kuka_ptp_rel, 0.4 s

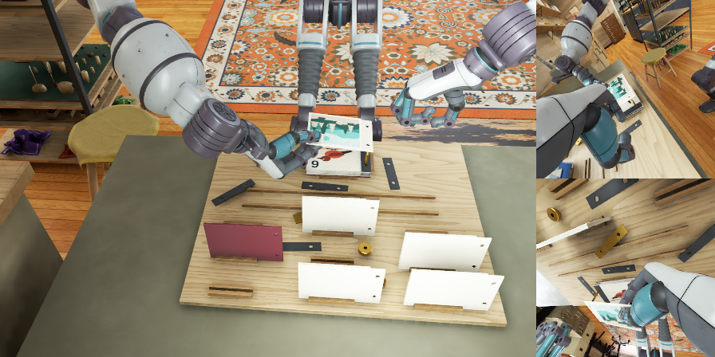R joints 120 43 -109 89 -38 74 -99, 640 -58 105, -64 77 -5, -1 -7 -100, 0, tips 22 47 153, 30 68 155, 6 68 155. L joints 115 62 -90 115 110 -58 -45, 607 168 123, -1 0 -100, 1 100 0, 13, tips 24 -35 134, 26 -82 135, 9 -55 93. Torso joints 370. Base. Camera 1431 -30 772, -71 -11 -70, -11 99 -5

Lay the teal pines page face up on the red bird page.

R: PTP_REL {A1 -1.46, A2 0.00, A3 0.99, A4 -0.63, A5 0.18, A6 -0.26, A7 -2.96}
R: GRIP(0.0)
